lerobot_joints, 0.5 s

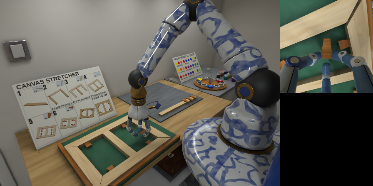R joints 17 46 48 123 -59 38 -59, 408 146 856, 0 1 -100, -66 75 0, 21, tips 0 -20 147, 18 11 147, -13 7 145. Torso joints 572. Base. Camera -52 533 1325, 69 -59 -42, -66 -75 -2
{"j1.pos": 17.2, "j2.pos": 45.5, "j3.pos": 47.6, "j4.pos": 123.4, "j5.pos": -58.8, "j6.pos": 37.8, "j7.pos": -58.5, "grip.pos": 15, "thumb_x.pos": 0.0, "thumb_y.pos": -19.9, "thumb_z.pos": 147.1, "index_x.pos": 17.7, "index_y.pos": 10.9, "index_z.pos": 147.2, "middle_x.pos": -12.7, "middle_y.pos": 7.1, "middle_z.pos": 145.0, "t1.pos": 572.1, "forward.pos": 0.0, "left.pos": 0.0, "turn_left.pos": 0.0}

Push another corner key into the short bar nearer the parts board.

{"j1.pos": 15.8, "j2.pos": 47.2, "j3.pos": 44.7, "j4.pos": 124.0, "j5.pos": -62.5, "j6.pos": 35.7, "j7.pos": -57.8, "grip.pos": 4, "thumb_x.pos": 0.0, "thumb_y.pos": -15.3, "thumb_z.pos": 145.4, "index_x.pos": 13.0, "index_y.pos": 4.9, "index_z.pos": 144.4, "middle_x.pos": -12.5, "middle_y.pos": 6.9, "middle_z.pos": 144.9, "t1.pos": 572.1, "forward.pos": 0.1, "left.pos": 0.0, "turn_left.pos": 0.0}
